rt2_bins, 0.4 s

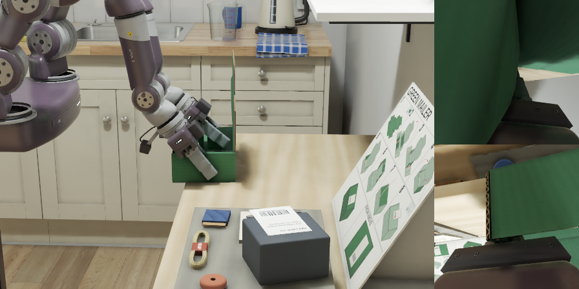R 496 -112 828, 61 3 -79, -5 100 0, 13. L 514 117 833, 78 -4 -63, 5 100 -1, 22. Base. Camera 624 -1667 1380, -7 95 -30, 100 7 -1

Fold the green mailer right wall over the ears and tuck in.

0 128 128 128 127 127 127 255 101 130 164 120 133 127 255 128 128 128
